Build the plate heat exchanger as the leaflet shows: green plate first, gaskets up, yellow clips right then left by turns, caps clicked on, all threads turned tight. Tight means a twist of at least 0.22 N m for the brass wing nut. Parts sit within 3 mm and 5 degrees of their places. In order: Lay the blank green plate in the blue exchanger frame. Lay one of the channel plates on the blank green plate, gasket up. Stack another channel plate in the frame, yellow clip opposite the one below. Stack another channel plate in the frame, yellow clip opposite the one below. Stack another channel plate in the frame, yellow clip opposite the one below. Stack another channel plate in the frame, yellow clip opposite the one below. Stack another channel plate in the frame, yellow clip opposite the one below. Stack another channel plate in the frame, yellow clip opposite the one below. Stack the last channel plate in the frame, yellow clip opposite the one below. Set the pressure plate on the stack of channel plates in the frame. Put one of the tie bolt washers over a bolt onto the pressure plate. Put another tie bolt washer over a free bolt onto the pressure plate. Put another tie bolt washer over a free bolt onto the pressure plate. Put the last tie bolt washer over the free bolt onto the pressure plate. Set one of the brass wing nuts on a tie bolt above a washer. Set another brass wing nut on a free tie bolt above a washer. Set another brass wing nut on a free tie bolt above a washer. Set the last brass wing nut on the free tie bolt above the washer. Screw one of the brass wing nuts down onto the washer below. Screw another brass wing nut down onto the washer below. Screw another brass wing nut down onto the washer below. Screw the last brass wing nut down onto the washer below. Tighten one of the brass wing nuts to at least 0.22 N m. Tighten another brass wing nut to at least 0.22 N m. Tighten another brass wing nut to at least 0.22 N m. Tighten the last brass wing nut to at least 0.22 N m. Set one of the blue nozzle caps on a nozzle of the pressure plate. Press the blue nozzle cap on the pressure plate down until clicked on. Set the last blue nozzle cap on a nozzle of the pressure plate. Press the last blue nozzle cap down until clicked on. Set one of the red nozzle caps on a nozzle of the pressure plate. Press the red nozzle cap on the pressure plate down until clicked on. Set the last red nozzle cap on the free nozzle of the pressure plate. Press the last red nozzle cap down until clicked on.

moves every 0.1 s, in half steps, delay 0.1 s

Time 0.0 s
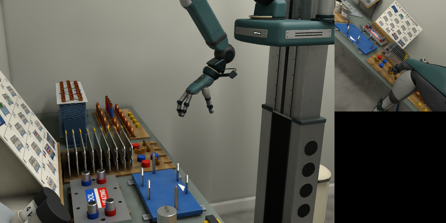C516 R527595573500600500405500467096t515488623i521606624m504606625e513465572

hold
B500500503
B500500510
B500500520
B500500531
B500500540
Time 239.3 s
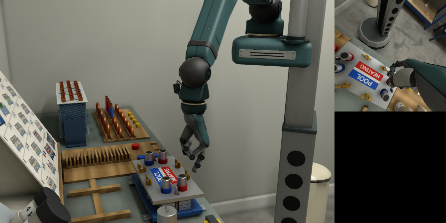C516 R507600475440579488578562512000t533578594i529609621m505540564e549479530

R499534496
R500526500
R500514502
R500504502500500500500
hold
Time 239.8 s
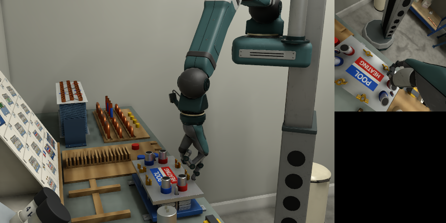C516 R507606474441580486578560518000t533578594i529609621m505540564e549487529

R500498500
R494498501500508500500
R480498502500522500500
R469500510500546500500
R465500521500572500500
R471500530500590500500
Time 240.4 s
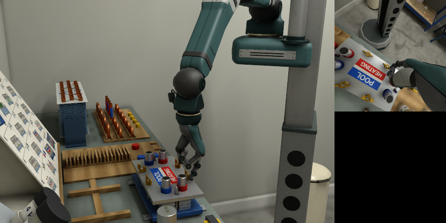C516 R504606475440580495580560506000t533578594i529611620m505540564e547489529

R477500537500598500500i500498501
R484502542500598500500
R490502545500598500500
R499502545500598500500
R506502544500596500500i499492504
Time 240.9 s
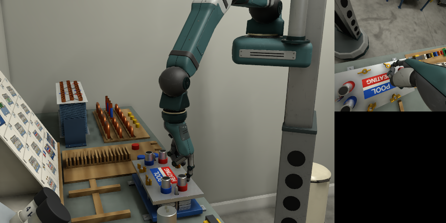C516 R500606486456580541559560446000t533578594i530618617m505540564e542489532

R515502544500596500500i498490505
R521502543500596500500i498488506
R528502537500594500500i497486506
R533504534500592500500i496484507
R538504529502590500500i496483507
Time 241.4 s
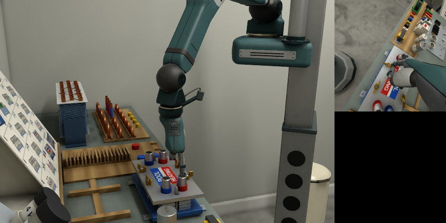C516 R506605495500580560499560420000t533578594i532620617m505540564e540482536

R543502524502590498500i496482507
R548502517502588498500i495481507
R551502510502588498500i495480507
R551502502502584498500i496478507
R550502496504582497500i497479507
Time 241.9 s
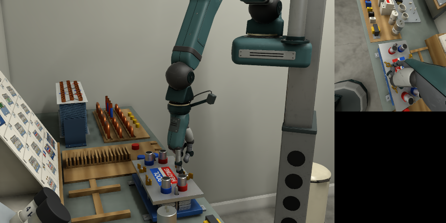C516 R517606497542581541443559443000t533578594i529618618m505540564e542475537

R542502496504564497500i498477507
R529500501504534497500i499476507
R520502506504510497500i499475508
Ri499473508
Ri498472509
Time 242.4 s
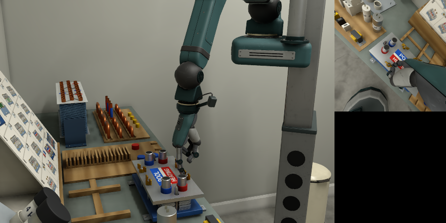C516 R523606494556581518424559473000t533578594i528618618m505540564e544473536

R523502516504494497500i498471509
R537502523504490497500i498469509
R542502526504488497500i498466509
R537504523
hold
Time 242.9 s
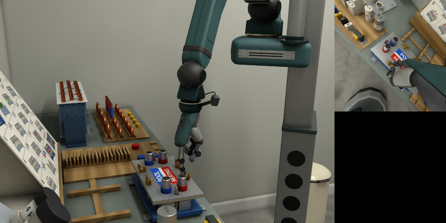C516 R525605495555581519424558470000t533578594i529625614m505540564e545471537

Ri498459514
Ri498458514
Ri498457514
hold
Ri498454513
Ri497448513
R509504504507496497500
R475504488507498495500
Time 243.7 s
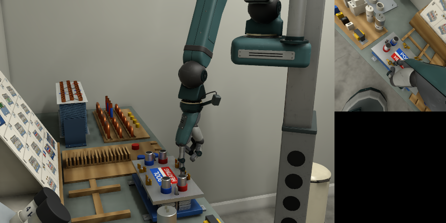C516 R525605495555582519424558470000t533578594i530625613m505540564e545471537

R464494483i498454512
R482478491i498461506
R496464503502486498500i497469502
R500460512502466500500i496473501
R488468512502440500500i499494500
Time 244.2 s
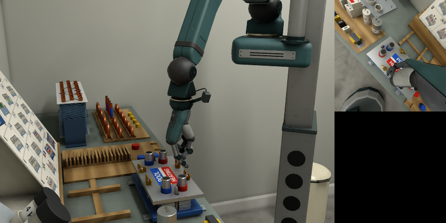C516 R519601493555580523426560468000t533577595i528583626m505540564e543473537

R476484513502418500500i501515499
R470498514502404500500i502520498
R470500516502400500500i501517498
R470500514500398500500i500512497
R465500509500398500500i500511497
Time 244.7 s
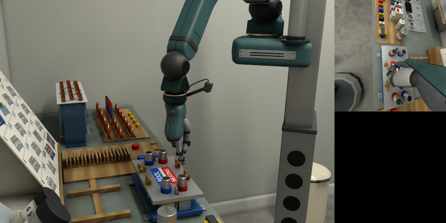C516 R511598498524580555468560427000t533578594i529601624m505540564e541473538

R460500504500398500500
R456500502500398500500
R458500502500398500500
R459500498500398500500
R457500490500398500500
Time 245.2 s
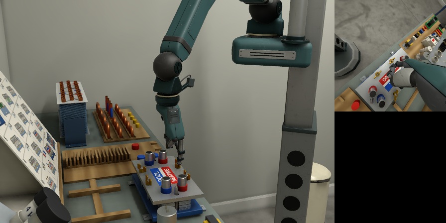C516 R499598499472580553537560429000t533578594i529610622m505540564e539476538

R458500486500398500500
R458500484500398500500
R458500482500400500500
R461500479500398500500
R466500474500398500500
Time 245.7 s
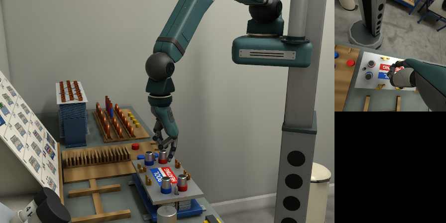C516 R487598493441580512579560485000t533578594i529610622m505540564e538480538

R472498473500402500500
R474500472500408500500
R477508478498422500500
R482522483498444500500
R490532490498468500500
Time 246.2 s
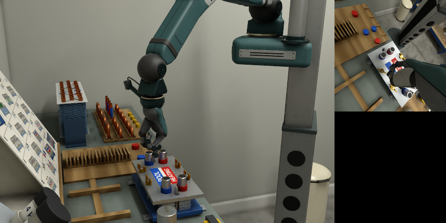C516 R480599485450580467566560545000t533578594i529610622m505540564e536485539

R497536496500486500500
R498528500
R498514502
hold
hold
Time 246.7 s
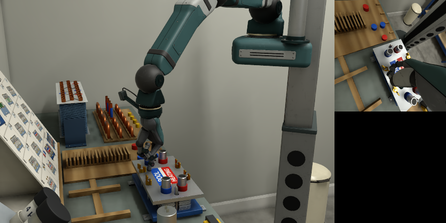C516 R479606484454580462562560551000t533578594i529610622m505540564e534491538

hold
R492500491500502500500
R483500485498508500500
R474500491496532503500
R468498504493562503500
R464496513491582506500i499498501
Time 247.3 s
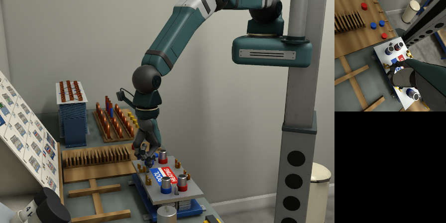C516 R477606482450580466566561545000t533578594i530613620m505540564e534495538

R465498521489592504500
R469500528489596504500
R472500534488596502500
R475502538490596500500i498492503
R479504541491598498500i497490504
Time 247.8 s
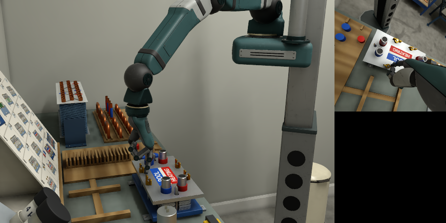C516 R470605490437577507575563482000t533578594i531619618m505540564e531496540

R486504545495598495500i496487506
R493504546497598493500i496483507
R499504545498598492500i496482507
R504504544500598492500i496481507
R512504542504596491500i495480508
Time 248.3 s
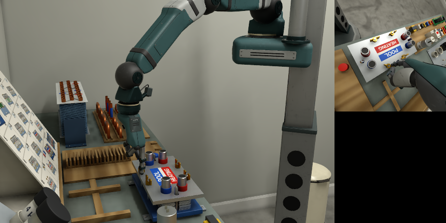C516 R470606501466580549539559429000t533578594i531620617m505540564e528496544

R520502541504594491500i495478508
R528502537503594493500i495477508
R537502534502594498500i496476508
R542502527502592498500i496475508
R547502521502590498500i495474508
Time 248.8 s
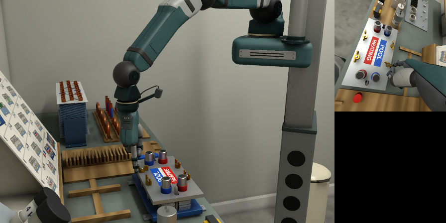C516 R478606508516580557477560423000t533578594i530618618m505540564e526492547

R549502513502588498500i495473508
R551500509502582498500i495472508
R540500508503554495500i495471508
Ri494469509
R517502515503504495500i493467509
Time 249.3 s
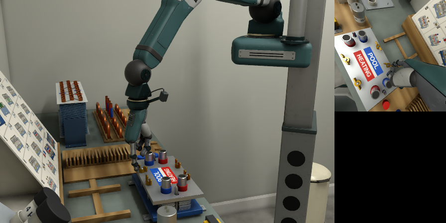C516 R487606507548581533433558454000t533578594i531620617m505540564e527483547

Ri493465510
Ri493464509
R516502519503496495500i493463509
R511502537503470495500i493461509
R506502552505446495500i492460509
R508502549505454495500i492458510
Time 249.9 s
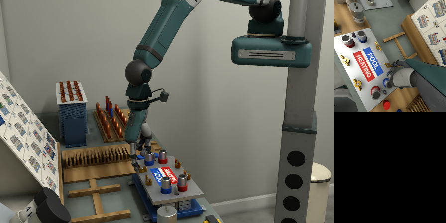C516 R487606508546582535435558450000t533578594i531620617m505540564e527483548

R514502542i491455511
Ri491452511
Ri492454512
Ri491452511
Ri492454512
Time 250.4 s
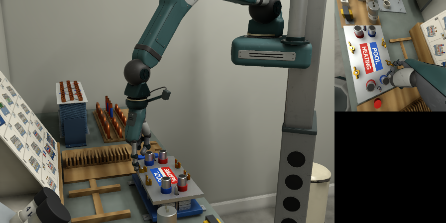C516 R485606510537582544446557438000t533578594i531623615m505540564e527481549

Ri491452511
Ri491454512
R516504530504498491500i491451511
R492504500504482491500
R470500471505470493500
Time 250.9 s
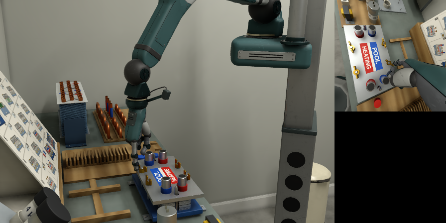C516 R485606510536582545446558438000t533578594i531623615m505540564e527479550

R477488474503476493500
R492472491503486495500
R507466493502476498500i498474500
R503470475502458500500i502515500
R503486465502434500500i504525498
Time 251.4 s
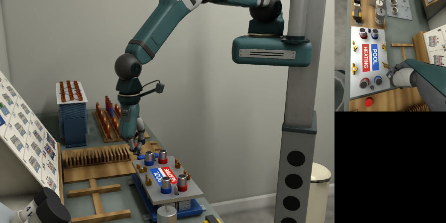C516 R480600507529580552461559430000t533577595i522578625m505540564e527488547

R509494472500416500500i504525497
R512494477498406502500i504514497
R508498470498402502500i504510497
R505500460498402502500
R504502458501402504500
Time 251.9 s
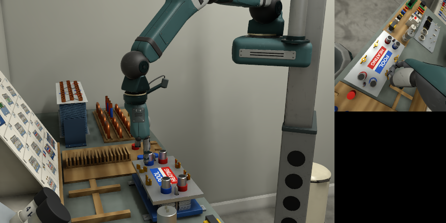C516 R480598499486580558516559421000t533578594i527606623m505540564e531489542

R504498456499402504500
R505498454499402504500i500501500
R506498448501402504500
R506500446501402504500
R511498443501402506500
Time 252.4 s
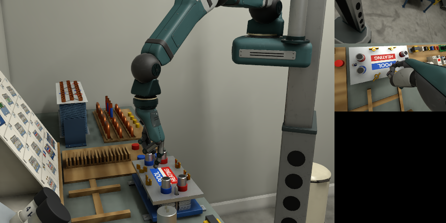C516 R480598486445579526569561460000t533578594i529610621m505540564e535491537

R513496440499404506500
R515498440501412506500
R514502446501422506500
R510514459501442504500
R507526474500462502500
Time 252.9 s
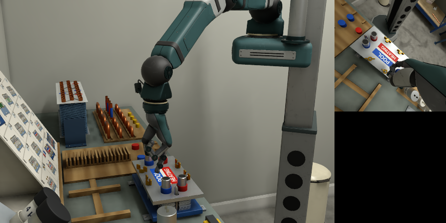C516 R483598469440577478574564521000t533578594i529610621m505540564e540495533

R502536489500482502500
R500534498
R500522500
hold
hold
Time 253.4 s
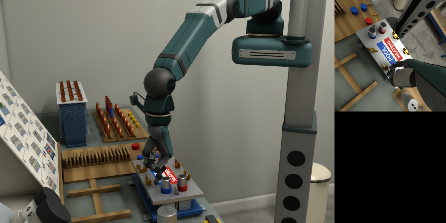C516 R483605465444576468568565534000t533578594i529610621m505540564e540503532

hold
R500500500500500500500
R498498500498502500500
R491496504489512506500
R482492510478528512500
R471492520475556509500
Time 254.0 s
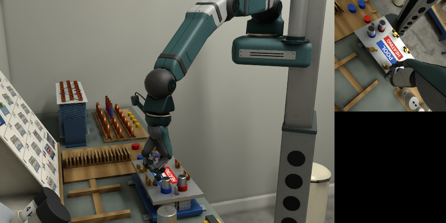C516 R482605465439573468568568526000t533578594i529610621m505540564e540501532

R468496526477580498500
R467502531482592489500
R472504534483594487500
R477506539485596485500i500496502
R486506541486596482500i500495502
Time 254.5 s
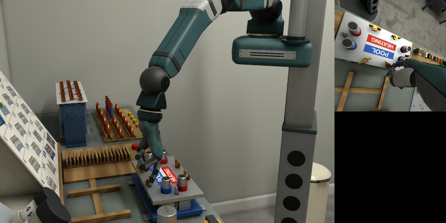C516 R475604474431572504567565464000t533578594i529613620m505540564e537496535

R492506544490596482500
R498508543492596479500
R506506542494596479500i500494502
R512504540498596478500
R519502535500596478500i499493502
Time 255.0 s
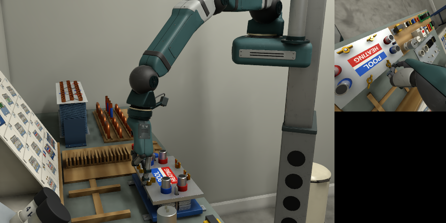C516 R477606485466583544524553418000t533578594i529612621m505540564e533496538

R526502530504594479500i499492502
R533500524506594480500
R536498519509592482500i500493502
R541496512509592484500i500492503
R546498505508590488500i500492503
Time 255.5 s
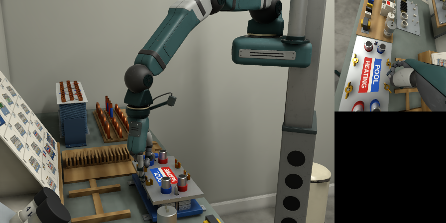C516 R486606491522583552465556425000t533578594i528611620m505540564e532496540

R551500498507588493500i500492503
R550500496503580495500
R538502499504552497500i502489504
Ri502483506
Ri502480508
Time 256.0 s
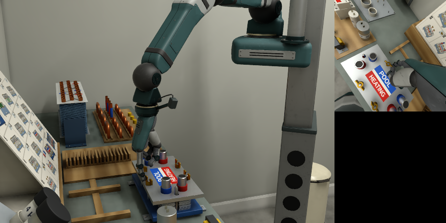C516 R495605488551581528429558460000t533578594i528620617m505540564e533490539

Ri502479508
R516504509i501477508
R526504517i501476508
R535504524
R535504522505494495500i500473510
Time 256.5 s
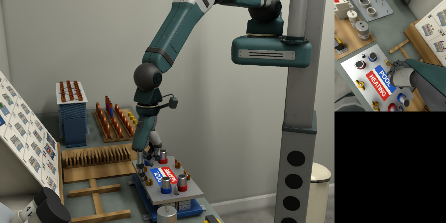C516 R495605489551582527429558461000t533578594i530622615m505540564e533489539

Ri500469512
Ri499462513
Ri498459514
Ri498457514
Ri498455514
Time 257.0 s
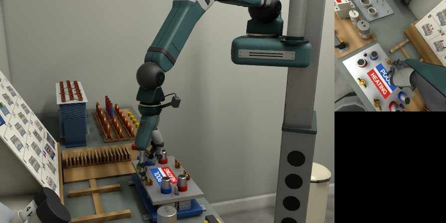C516 R496605490551582527429558460000t533578594i530626613m505540564e534486539

Ri497453513
Ri497451513
R520506510507492495500i497450512
R493506493505484495500i497449512
R465504478506474497500i498453512
R472490481504478497500i498457508
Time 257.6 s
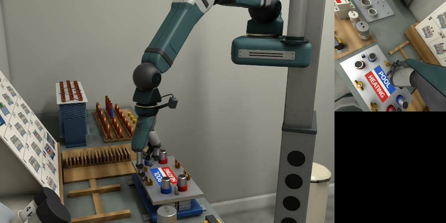C516 R493606488550582529430557457000t533578594i529612620m505540564e533489539

R495472495504484497500
R512460510504476497500
R520462521504458497500i499488501
R518474521502434500500i502515498
R519492525502416500500i501524496
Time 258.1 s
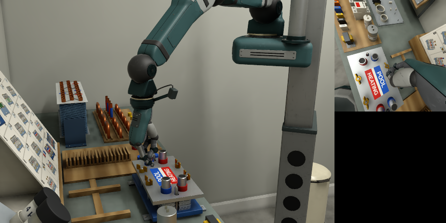C516 R492599488541581542444559442000t533576596i528584626m505540564e533490539

R521500526502406500500i502522496
R524500528502402500500i499512497
R521498522502402500500i499506498
R516500519502402500500
R513500516502404500500
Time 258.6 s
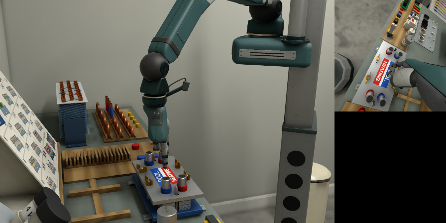C516 R495598495496580559505560420000t533578594i529609622m505540564e536483539

R515500515502404500500
R514498509500402500500
R515498505500402500500
R515498501502402500500
R516500499502404500500
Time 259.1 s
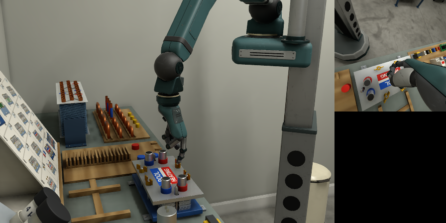C516 R497598497452580536563560451000t533578594i529610621m505540564e540477538

R518500497500404500500
R519500494500404500500
R521500492500410500500
R520502490500418500500
R515514491500440500500
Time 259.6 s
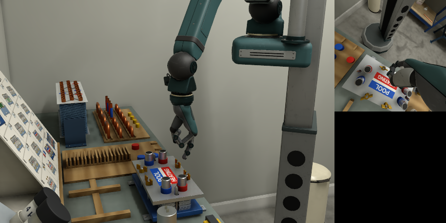C516 R501598493441580489578560514000t533578594i529610621m505540564e544472537

R507528495500462500500
R504536499500482500500
R502534500500492500500
R500520500
hold
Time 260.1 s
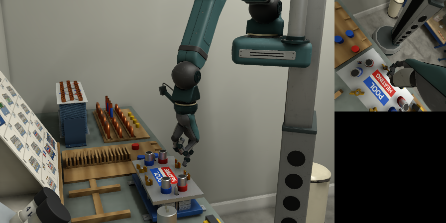C516 R503605492445580475572560533000t533578594i529610621m505540564e544475536

hold
R500500502
R498500500500504500500
R485500499500516500500
R472500501502532500500
R463500509502560500500
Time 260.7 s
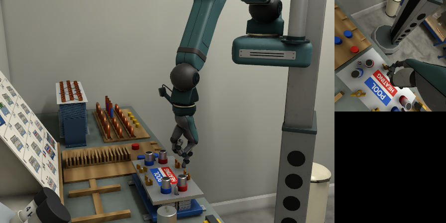C516 R501606492443580479575560528000t533578594i529610621m505540564e543477536

R463500521500584500500
R467500531500598500500
R473500538500600500500
R482502542500602500500i500496502
R490500545500602500500i500495502
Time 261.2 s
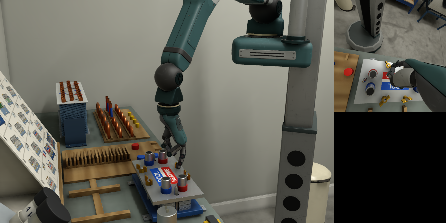C516 R494606500445580524574560469000t533578594i529613620m505540564e538480538

R501500547500602500500
R507500548500602502500i500494503
R515502544500600502500i500493503
R522500541500598500500
R532500537500598500500i500495502
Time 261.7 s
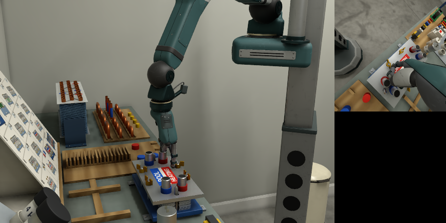C516 R497606512484580558522560423000t533578594i529611621m505540564e534478542

R537500532500596500500i500495502
R541500525500594500500
R547500519500592500500i501495502
R549500511500592500500
R552502504502590498500i501494502
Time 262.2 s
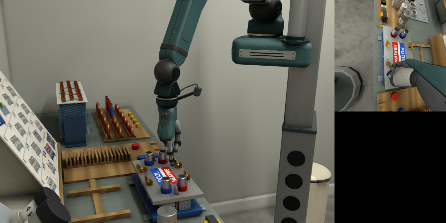C516 R508606517531580551458560432000t533578594i529613621m505540564e534472545

R553502498502588498500
R549502492502580498500i501491503
R536502495502550498500i501488504
R523502502502520498500i501487505
Ri501482507
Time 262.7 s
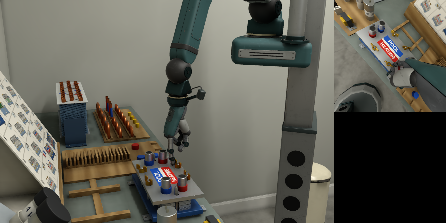C516 R517606514555581522425559469000t533578594i529621616m505540564e537468545

Ri500479508
R514502508504496497500i500477508
R521502516504490497500i500476508
R527502523504484497500i500474508
R529502523i499472509
Ri499468511
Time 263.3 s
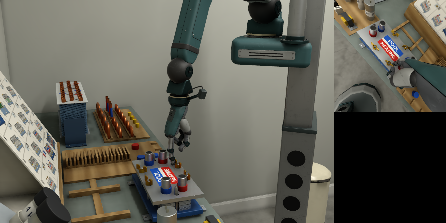C516 R517606515553581523426558466000t533578594i530624614m505540564e537467545

Ri498464512
R523502514505494495500i498462513
Ri498460513
Ri498458513
R523504514i497456513
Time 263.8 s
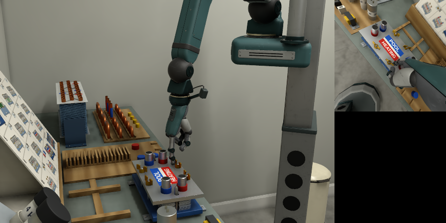C516 R518606516553581524427558465000t533578594i530625613m505540564e537467546

Ri497455513
R519504513505494495500i497453512
R491502496505488495500i497453512
R466500482505480495500i497454511
R472488483i497458507
